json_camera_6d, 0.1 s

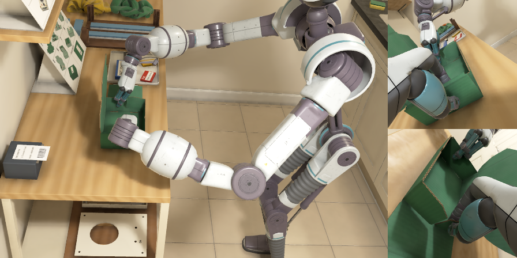R -317 -114 2055, -46 72 52, -2 58 -82, 0, tips 17 51 152, 25 66 155, 9 56 79. L -250 42 1866, -14 56 82, 5 83 -56, 0, tips 22 -45 151, 24 -73 152, 9 -57 78. Base. Camera 1246, 11 -78 -61
{"right": {"position": [-0.317, -0.114, 2.055], "rotation": [0.890, 0.383, 0.247, -0.023, 0.579, -0.815], "gripper": 0.000, "thumb": [0.017, 0.051, 0.152], "index": [0.025, 0.066, 0.155], "middle": [0.009, 0.056, 0.079]}, "left": {"position": [-0.250, 0.042, 1.866], "rotation": [0.988, 0.037, 0.148, 0.052, 0.830, -0.555], "gripper": 0.000, "thumb": [0.022, -0.045, 0.151], "index": [0.024, -0.073, 0.152], "middle": [0.009, -0.057, 0.078]}, "base": [0.000, 0.000, 0.000]}

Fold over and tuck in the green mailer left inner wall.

{"right": {"position": [-0.321, -0.102, 2.066], "rotation": [0.897, 0.368, 0.246, -0.020, 0.588, -0.809], "gripper": 0.000, "thumb": [0.026, 0.082, 0.137], "index": [0.031, 0.031, 0.137], "middle": [0.009, 0.056, 0.079]}, "left": {"position": [-0.254, 0.055, 1.885], "rotation": [0.991, 0.025, 0.135, 0.055, 0.830, -0.555], "gripper": 0.000, "thumb": [0.023, -0.053, 0.149], "index": [0.025, -0.066, 0.150], "middle": [0.009, -0.057, 0.079]}, "base": [0.000, 0.000, -0.001]}
